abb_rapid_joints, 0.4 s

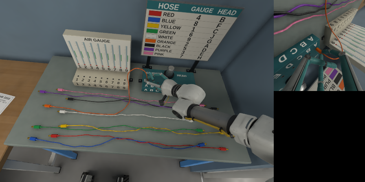R joints -59 127 23 104 79 12 16, 709 -259 70, 62 56 -55, 40 38 83, 42, tips 0 53 154, 7 12 199, -8 13 200. Torso joints 333. Base. Camera 236 -191 692, 54 -1 -84, 7 -100 6
MoveAbsJ [-59.1,126.6,22.8,104.1,78.9,12.5,15.9], vmax, fine, tool0;
g_MoveTo 42.0;
Set_thumb [0.0,53.5,154.0];
Set_index [6.9,12.1,199.3];
Set_middle [-7.8,12.5,199.9];
Set_torso [333.5];
Set_base [0.0,0.0,0.0];

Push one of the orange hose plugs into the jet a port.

MoveAbsJ [-59.9,127.1,22.0,103.6,78.6,12.5,16.6], vmax, fine, tool0;
g_MoveTo 26.7;
Set_thumb [0.0,53.6,153.9];
Set_index [-7.1,-0.7,193.3];
Set_middle [6.4,-1.8,194.0];
Set_base [-0.1,0.0,0.0];
